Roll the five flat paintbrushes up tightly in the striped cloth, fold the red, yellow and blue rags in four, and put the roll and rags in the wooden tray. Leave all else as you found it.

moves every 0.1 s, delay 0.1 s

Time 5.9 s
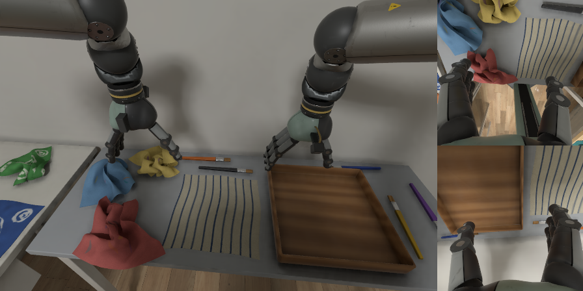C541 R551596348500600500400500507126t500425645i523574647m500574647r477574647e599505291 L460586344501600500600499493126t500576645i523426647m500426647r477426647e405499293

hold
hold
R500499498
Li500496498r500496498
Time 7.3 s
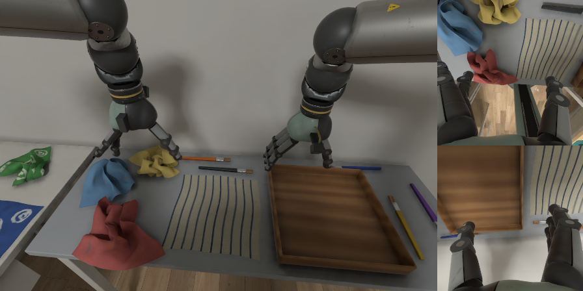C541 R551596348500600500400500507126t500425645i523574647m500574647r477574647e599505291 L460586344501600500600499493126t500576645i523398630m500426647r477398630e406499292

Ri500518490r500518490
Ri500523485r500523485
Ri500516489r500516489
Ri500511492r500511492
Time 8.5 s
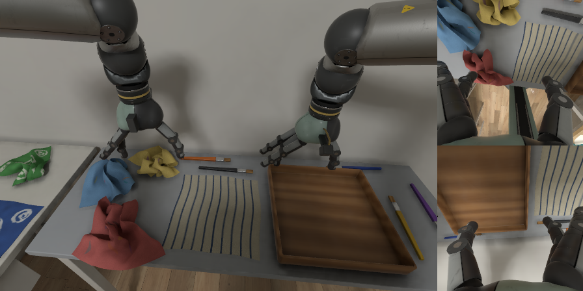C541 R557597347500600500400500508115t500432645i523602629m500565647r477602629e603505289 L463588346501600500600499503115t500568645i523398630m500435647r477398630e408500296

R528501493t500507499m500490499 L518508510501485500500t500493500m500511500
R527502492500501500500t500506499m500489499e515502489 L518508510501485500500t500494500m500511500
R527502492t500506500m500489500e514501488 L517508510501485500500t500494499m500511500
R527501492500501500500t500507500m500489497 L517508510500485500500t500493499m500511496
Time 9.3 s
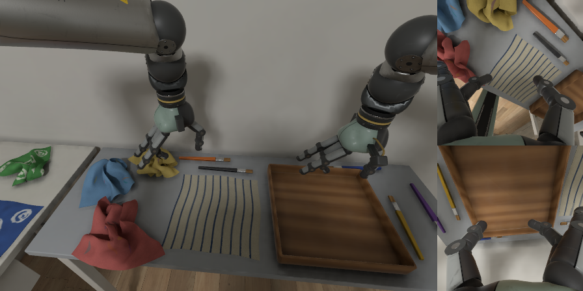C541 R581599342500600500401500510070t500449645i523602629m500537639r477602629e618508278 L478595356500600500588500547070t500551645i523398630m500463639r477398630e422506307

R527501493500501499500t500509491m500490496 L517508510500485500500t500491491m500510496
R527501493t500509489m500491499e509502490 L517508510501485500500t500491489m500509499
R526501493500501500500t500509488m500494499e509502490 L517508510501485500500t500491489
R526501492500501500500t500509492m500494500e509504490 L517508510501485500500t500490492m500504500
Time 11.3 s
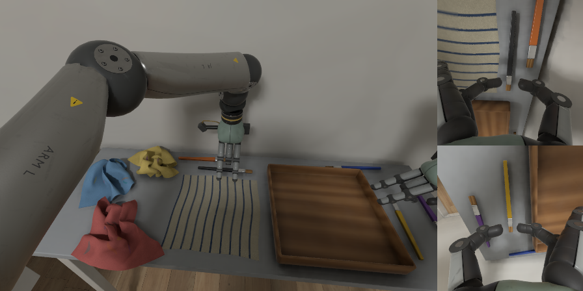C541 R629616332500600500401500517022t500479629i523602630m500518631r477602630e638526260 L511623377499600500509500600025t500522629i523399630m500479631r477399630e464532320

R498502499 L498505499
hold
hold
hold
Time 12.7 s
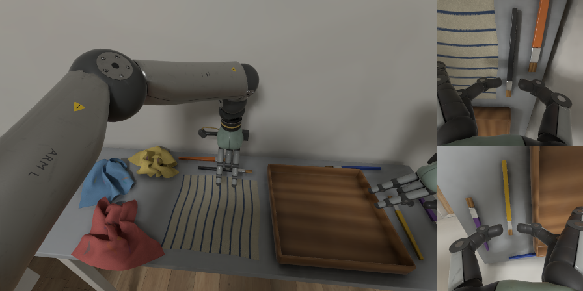C541 R629619331500600500401500517022t500479629i523602630m500518631r477602630e639528260 L510627377499600500509500600025t500522629i523397629m500479631r477397629e463534321

L498514499
L498515499
L498514499500499500500
L499512498
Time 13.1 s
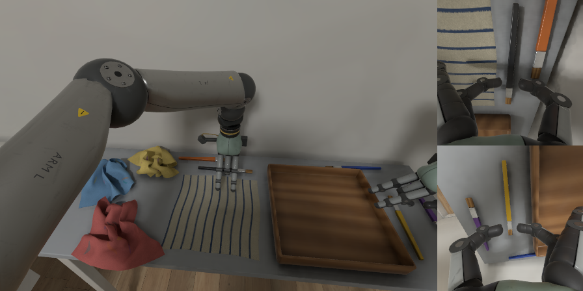C541 R629619331500600500401500517022t500479629i523602630m500518631r477602630e639528260 L510633377500600500509500600025t500522629i523397629m500479631r477397629e462537322

L499508498
L499504499
hold
hold
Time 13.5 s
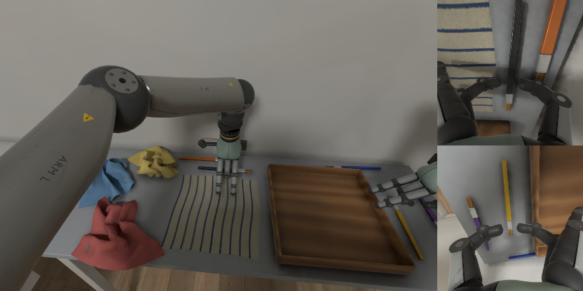C541 R629619331500600500401500517022t500479629i523602630m500518631r477602630e639528260 L510637377500600500508500600025t500522629i523397629m500479631r477397629e463540322

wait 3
L498500499
L498501499
hold
L499501498
hold
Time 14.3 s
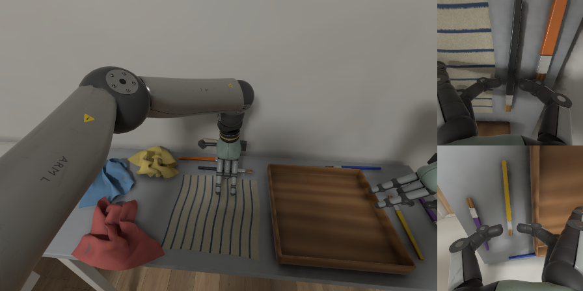C541 R629619331500600500401500517022t500479629i523602630m500518631r477602630e639528260 L510637377500600500508500600025t500522629i523397629m500479631r477397629e463540323

L499500499
L499500499
hold
hold
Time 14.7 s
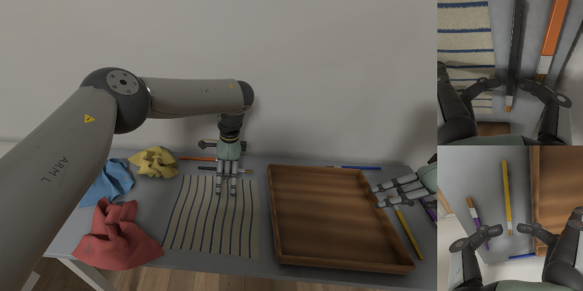C541 R629619331500600500401500517022t500479629i523602630m500518631r477602630e639528260 L510638377500600500508500600025t500522629i523397629m500479631r477397629e463541323

hold
Lt500496500m500503500
Lt500495500m500505500
Lm500505500
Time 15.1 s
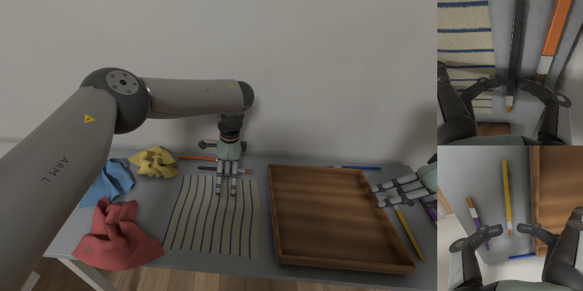C541 R629619331500600500401500517022t500479629i523602630m500518631r477602630e639528260 L510638377500600500508500600022t500521629i523397629m500481631r477397629e463541323

Lt500496500m500505500
Lt500497500m500505500
Lt500497500m500505500
Lt500496500m500505500
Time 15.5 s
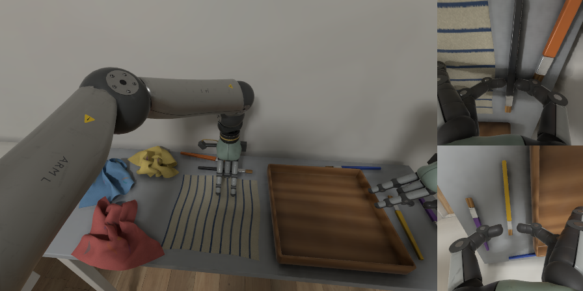C541 R629619331500600500401500517022t500479629i523602630m500518631r477602630e639528260 L510638377500600500508500600012t500517629i523397629m500487631r477397629e463541323

Lt500496499m500502500
Lt500499498i500501501m500502498r500501501
L499500499t500498498i500505505m500505497r500506505
Lt500499498i500506505
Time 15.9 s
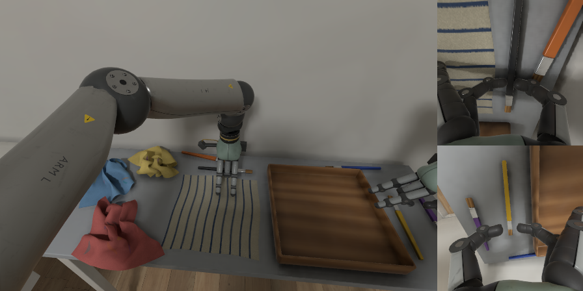C541 R629619331500600500401500517022t500479629i523602630m500518631r477602630e639528260 L510638377500600500508500600009t500515629i523398629m500488631r477398629e463541323

L499500499t500497498i500506505m500506497r500506505
Li500506505r500506505
L499501499i500506505m500505498r500506505
Li500506505r500506505
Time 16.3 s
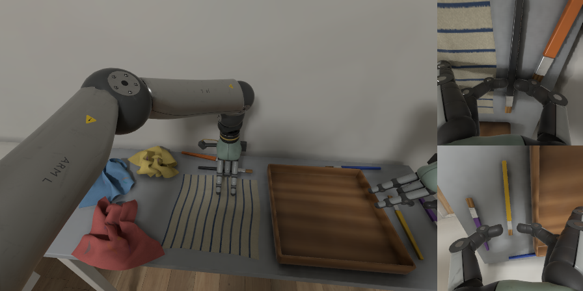C541 R629619331500600500401500517022t500479629i523602630m500518631r477602630e639528260 L510638377500600499508501600008t500515629i523402633m500489630r477402633e463541323

hold
L499501499
hold
L499500500
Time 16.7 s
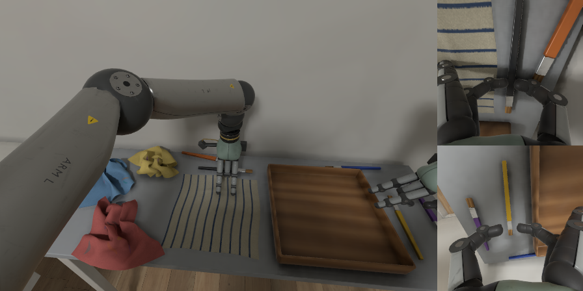C541 R629619331500600500401500517022t500479629i523602630m500518631r477602630e639528260 L510638377500600498508502600008t500515629i523404635m500489630r477404635e464541323

hold
hold
hold
L499500500
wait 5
L499496500
L498492500
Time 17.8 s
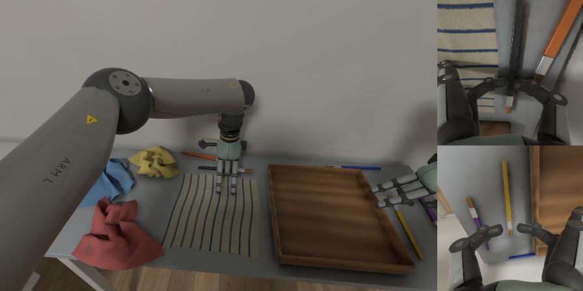C541 R629619331500600500401500517022t500479629i523602630m500518631r477602630e639528260 L510637377500600499508501600008t500515629i523405636m500489630r477405636e464541323

L498490499
L499490498
L499490498
L499491499
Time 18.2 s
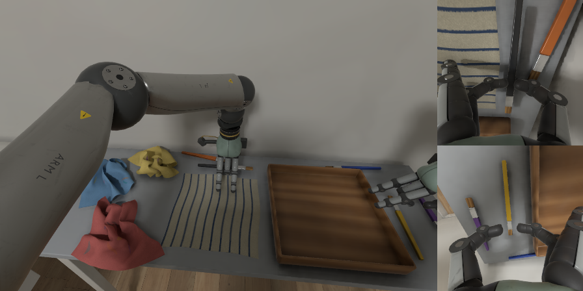C541 R629619331500600500401500517022t500479629i523602630m500518631r477602630e639528260 L510634377500600500508500600008t500515629i523408638m500489630r477408638e462538322

L499494499
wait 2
Rm500501500
Rt500494507i500497502m500507506r500497502
Rt500479515i500489508m500523515r500489508
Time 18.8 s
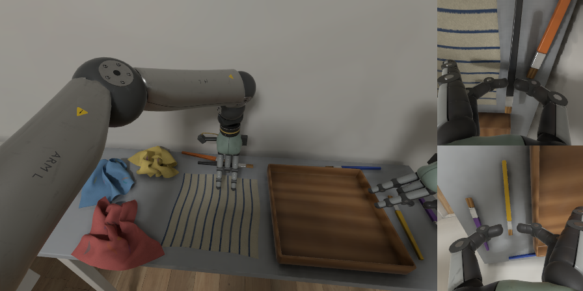C541 R629619331500600500401500517022t500479629i523602630m500519631r477602630e639528260 L510631377500600500508500600008t500515629i523408638m500489630r477408638e462537322

Rt500459518i500483512m500542517r500483512
Rt500457511i500480511m500546509r500480511
Rt500464502i500487506r500487506
Rt500479497i500494501m500515497r500494501
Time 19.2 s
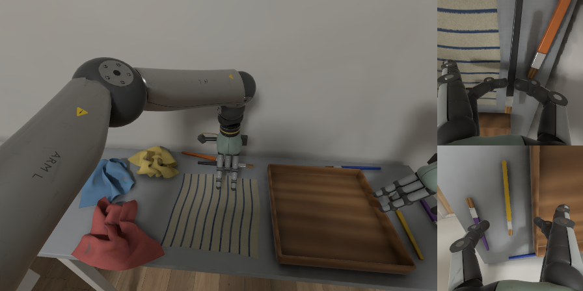C541 R629619331500600500401500517096t500445648i523581645m500559649r477581645e639528260 L510631377500600500508500600008t500515629i523408638m500489630r477408638e462537322

hold
Rm500502499
Rt500500499i500500499m500499500r500500499
Rt500504500i500495500m500495500r500495500 L498497497
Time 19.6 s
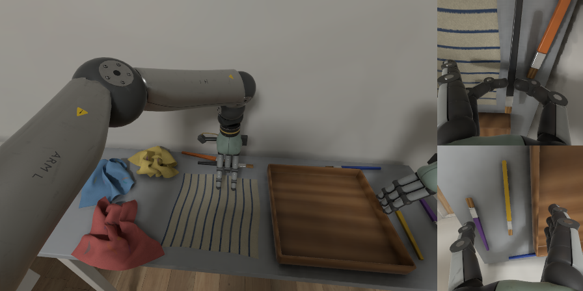C541 R629619331500600500401500517126t500425645i523574647m500573647r477574647e639528260 L510632377500600500508500600008t500515629i523408638m500489630r477408638e462537322

Rt500508500i500491500m500491500r500491500 L497495494
R498499500t500510500i500490500m500490500r500490500 L496492489499500500500
Rt500510500i500490500m500490500r500490500 L495489485498500500500
R498500499t500508500i500490500m500490500r500490500 L494489480497500500500
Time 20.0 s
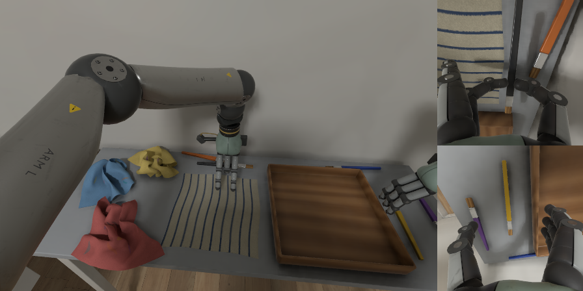C541 R629619331500600500401500517114t500433646i523565647m500564647r477565647e639528260 L509630374500600499508501600008t500515629i523408638m500489630r477408638e460535322

R499500499t500507500i500489500m500489500r500489500 L493492476
R498500500t500506499i500489500m500489500r500489500 L494495474498500500500
R498500500t500506499i500489500m500489500r500489500 L494496473498500500500
Rt500507499i500489500m500489500r500489500 L493499474497500500500
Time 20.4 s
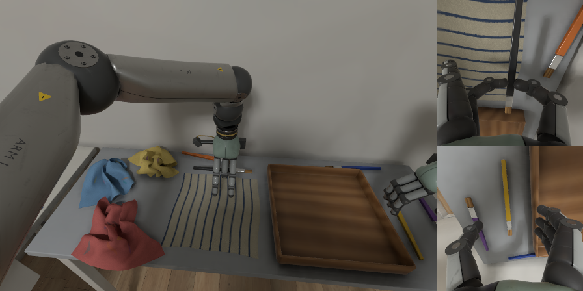C541 R629619332500600500401500517092t500442646i523552647m500551647r477552647e639528260 L508626365500600496508504600008t500515629i523408638m500489630r477408638e452531322

R499500499t500508500i500489500m500489500r500489500 L493500474
R498500500t500509500i500489500m500488500r500489500 L494501474498500500500
R498500500500501500500t500510500i500488500m500488500r500488500 L493504475498500500500
R498500500t500510500i500488500m500488500r500488500 L494510479498500500500
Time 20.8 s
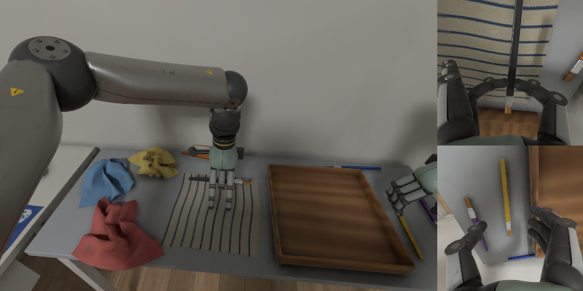C541 R628620332500600500401500517071t500449645i523539647m500538647r477539647e639528261 L505626354500600494508506599008t500515629i523408638m500489630r477408638e445530322

Rt500510500i500488500m500488500r500488500 L496517485498500500500
R498500499t500510500i500488500m500489500r500488500 L498520491
Rt500511500i500494500m500494500r500494500 L499518496
R499500499t500512500i500495500m500496500r500495500 L499513499
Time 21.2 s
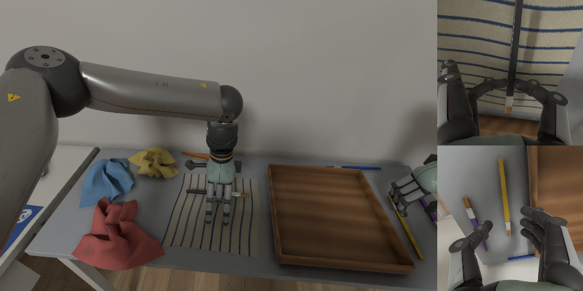C541 R628620332500600500402500518046t500460645i523525647m500524647r477525647e639528261 L504633348500600491508509599008t500515629i523408638m500489630r477408638e442534323

Rt500512500 L499508500
Rt500512500
Rt500508498i500495499m500495499r500495499
Rt500501500i500499500m500499500r500499500
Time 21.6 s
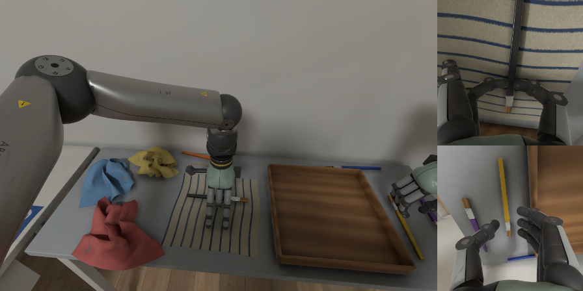C541 R628620332500600500402500518029t500473645i523520647m500520647r477520647e639528261 L504637348500600491508509599008t500515629i523408638m500489630r477408638e442537324

Rt500502500
Rt500502500 Lt500498499i500501501m500504498r500501501
Ri500501500m500501500r500501500 Lt500499500i500501500m500501500r500501500
Rt500502500 Lt500501500i500499500m500499500r500499500
hold
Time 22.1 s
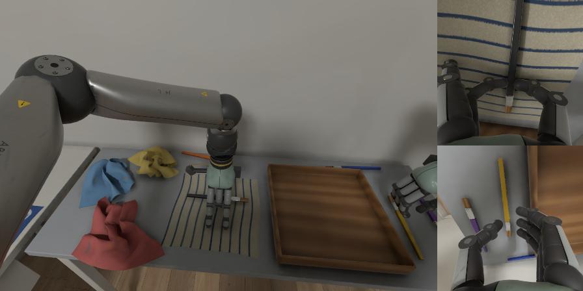C541 R628620332500600500402500518024t500478645i523519647m500519647r477519647e639528261 L504637348500600491508509599009t500516629i523409639m500489631r477409639e442537324

Lt500501500
Lt500501500m500499500
Lt500504500m500497500
Lt500506500i500497498m500493500r500497498
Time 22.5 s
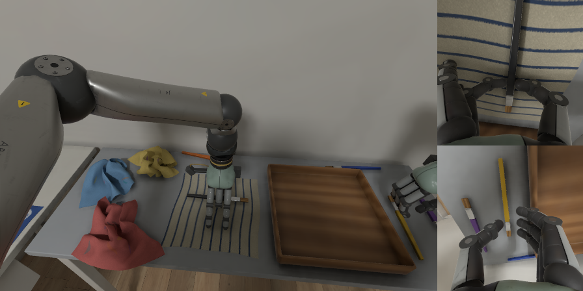C541 R628620332500600500402500518023t500479645i523519647m500519647r477519647e639528261 L504637348500600491508509599012t500517629i523408638m500487631r477408638e442537324

Lt500504500i500493495m500494500r500493495
Lt500501500i500492494r500492494
Li500494495r500494495
Li500496496r500496496
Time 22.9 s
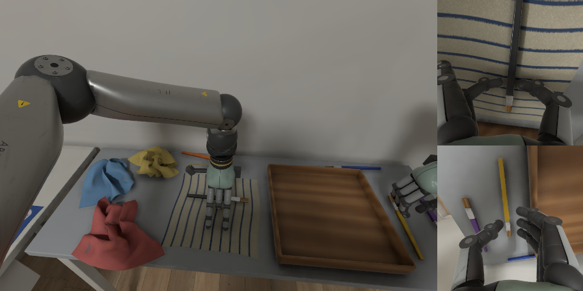C541 R628620332500600500402500518023t500479645i523519647m500519647r477519647e639528261 L504637348500600491508509599022t500521629i523401632m500481631r477401632e442537324

hold
Li500497497r500497497
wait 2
L499496499501500500500
L499492498502500500500
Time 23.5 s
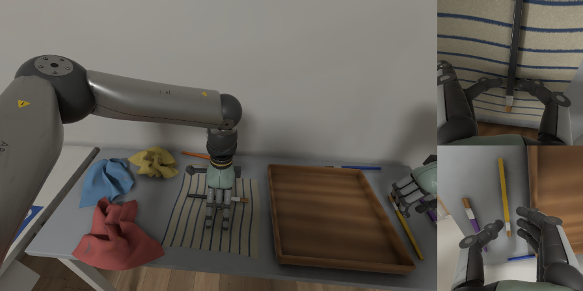C541 R628620332500600500402500518023t500479645i523519647m500519647r477519647e639528261 L504637348500600491508509599022t500521629i523401632m500481631r477401632e442537324

L500485498503499500500e499488497
L499479499505499499500
L497474502506500499500
L493472506507500500500
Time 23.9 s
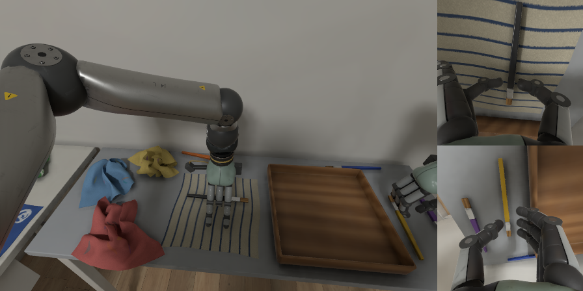C541 R628620332500600500402500518023t500479645i523519647m500519647r477519647e639528261 L504631348500600496508504600022t500521629i523401632m500481631r477401632e440532322

L489475512508500500500
L486480516508500499500
L485483516507500499500
L487486514505500499500
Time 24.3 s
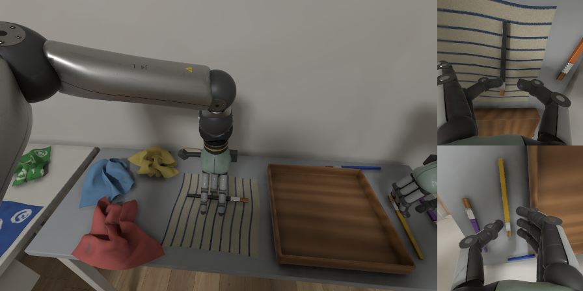C541 R628620332500600500402500518023t500479645i523519647m500519647r477519647e639528261 L500621353501600508508492599022t500521629i523401632m500481631r477401632e435525320

L490490509504500500500
L494494506503500500500
L497497502
hold
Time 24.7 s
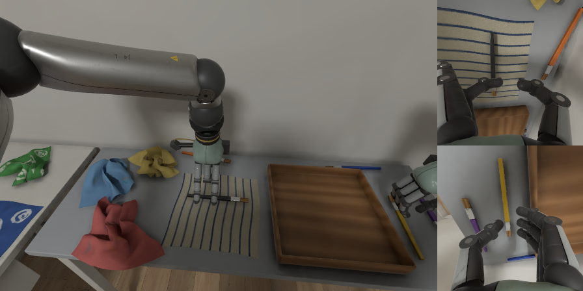C541 R628620332500600500402500518023t500479645i523519647m500519647r477519647e639528261 L496616358501599514508486599022t500521629i523401632m500481631r477401632e431523318

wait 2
Lt500502503i500497498m500498502r500497498
Lt500513512i500504503m500487511r500504503
Lt500531517i500515510m500467517r500515510
Lt500544514i500523513m500458513r500523513
